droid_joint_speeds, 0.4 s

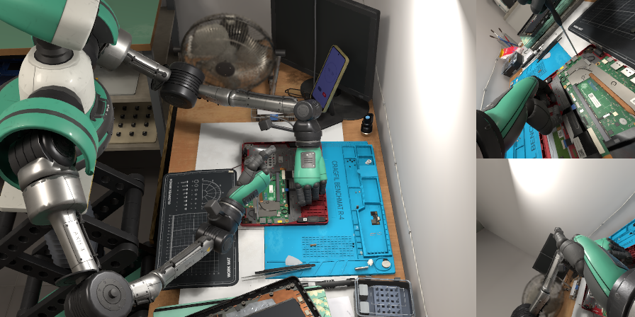R joints 40 57 -71 111 48 39 98, 431 -32 215, -10 93 34, 99 5 13, 0, tips 54 100 77, 23 47 56, 5 45 53, -12 42 47, -29 40 43. L joints 53 4 -34 57 60 -81 -68, 555 -10 10, 0 1 -100, 6 100 1, 1, tips 18 -35 106, 18 -59 108, 7 -43 74, -10 -40 65, -21 -39 59. Torso joints 225. Base. Camera 439 -1183 1246, -2 73 -68, 100 -3 -6

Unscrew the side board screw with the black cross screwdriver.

[0.53, -0.06, -0.42, -0.37, -0.74, 0.46, 1.05, 1.00, 0.000, 0.000, 0.000, 0.000, 0.000, 0.000, 0.000, 0.000, 0.000, 0.000, 0.000, 0.000, 0.000, 0.000, 0.000, 0.00, 0.00, 0.00, 0.00, 0.00, 0.00, 0.00, 0.97, 0.000, 0.000, 0.000, 0.000, 0.000, 0.000, 0.000, 0.000, 0.000, 0.000, 0.000, 0.000, 0.000, 0.000, 0.000, 0.000, 0.000, 0.000, 0.000]
